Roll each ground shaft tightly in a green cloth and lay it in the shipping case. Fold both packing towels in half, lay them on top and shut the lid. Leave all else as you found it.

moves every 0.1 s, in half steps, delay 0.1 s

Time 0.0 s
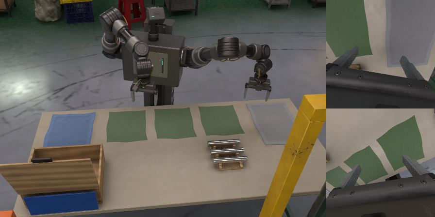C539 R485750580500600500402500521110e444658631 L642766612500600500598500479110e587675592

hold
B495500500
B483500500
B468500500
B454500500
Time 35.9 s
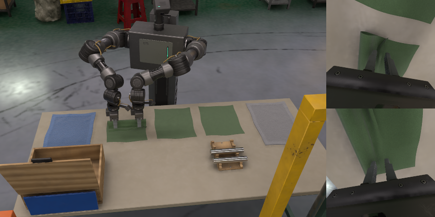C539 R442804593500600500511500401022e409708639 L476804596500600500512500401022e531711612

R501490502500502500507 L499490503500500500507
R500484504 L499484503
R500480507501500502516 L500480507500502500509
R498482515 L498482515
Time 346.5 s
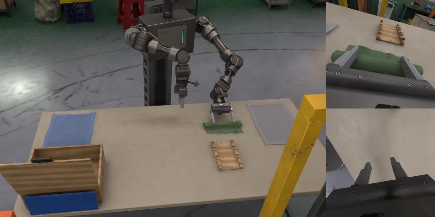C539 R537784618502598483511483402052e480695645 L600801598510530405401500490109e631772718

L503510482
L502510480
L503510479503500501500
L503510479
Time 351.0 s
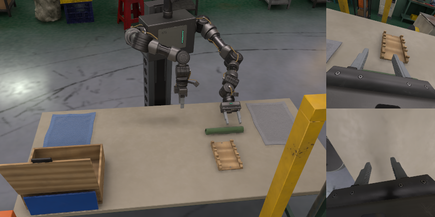C539 R537785618502598483511483402052e480695645 L611787584510537408401500490056e628758708

L524466530
L517478523
L508488512
hold
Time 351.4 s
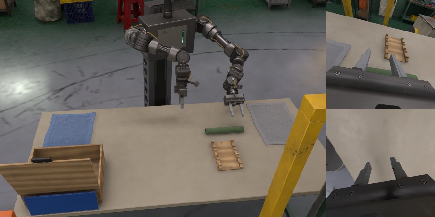C539 R537785618502598483511483402052e480695645 L616779590510537408401500490050e637755714

hold
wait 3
L497498499
L491492501500502504500
L482486502498506508500e506484498
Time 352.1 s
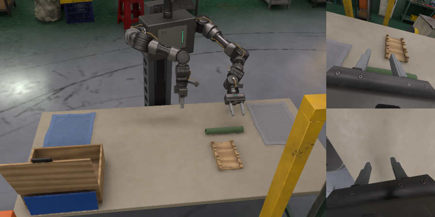C539 R537785618502598483511483402052e480695645 L616779591510537408401500490050e637755714

L474478504499508513500e509476499
L467474507501510516500e511466498
L461470513503510519500e513456499
L455470519508512523500e517446501
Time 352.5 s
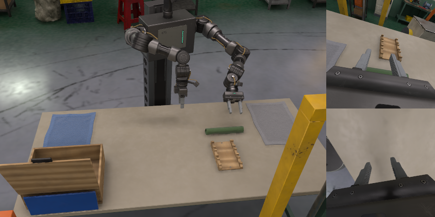C539 R537785618502598483511483402052e480695645 L611775591502537407400492495050e639751714

L455472526510512527500e518440503
L454476536517512530500e517436504
L459482547522508531500e520428509
Re500500500 L466488558529504534500e519422511
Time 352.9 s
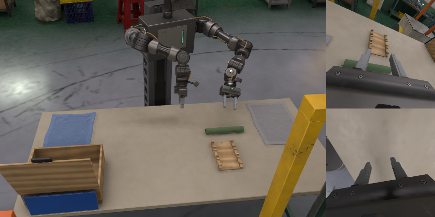C539 R537785618502598483511483402052e480695645 L602770596488542410403475501050e642740714

Re500502500 L475498568536500534500e519420514
L488504579542494532500e516418518
L503508590548486531500e516414525
L518512602554476529500e515412531
